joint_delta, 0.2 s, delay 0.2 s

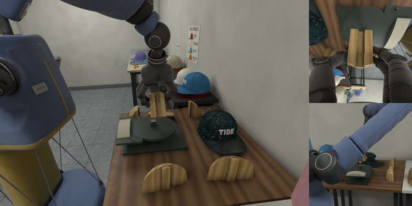R joints 135 39 -125 115 -49 36 -18, 683 -106 196, -5 36 -93, -99 -17 -1, 52, tips 0 -38 176, 15 37 178, -15 37 178. Torso joints 487. Base. Camera 723 -715 469, -7 90 -42, 100 7 -3

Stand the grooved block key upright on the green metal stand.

R416644535515637540494485t500522494i500482496m500481496 B500500500
